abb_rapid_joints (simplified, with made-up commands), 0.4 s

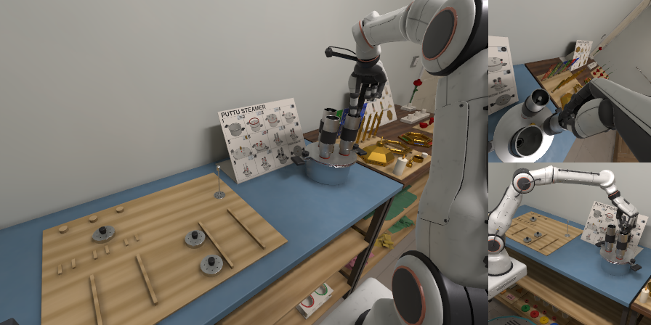R joints 42 23 73 -40 64 18, 546 -508 296, -6 1 -100, 34 -94 -3, 0, tips 22 58 176, 34 74 178, 9 73 178, -14 59 86, -31 57 78. Torso joints 527. Base. Camera 79 341 571, 70 -51 -50, -58 -82 2
MoveAbsJ [42.0,22.9,73.3,-39.7,64.4,17.7], v10, fine, tool0;
g_MoveTo 0.0;
Set_thumb [21.8,58.1,176.1];
Set_index [33.8,74.3,177.7];
Set_middle [9.2,72.8,178.0];
Set_ring [-14.1,58.5,86.5];
Set_little [-30.7,56.9,78.4];
Set_torso [527.2];
Set_base [0.0,0.0,0.0];

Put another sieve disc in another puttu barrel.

MoveAbsJ [42.0,22.9,73.3,-39.7,64.5,17.7], v10, fine, tool0;
g_MoveTo 13.5;
Set_thumb [21.8,49.1,177.1];
Set_index [33.7,84.0,177.6];
Set_middle [9.2,83.8,178.0];
Set_ring [-14.0,56.0,92.7];
Set_little [-30.7,56.9,82.4];
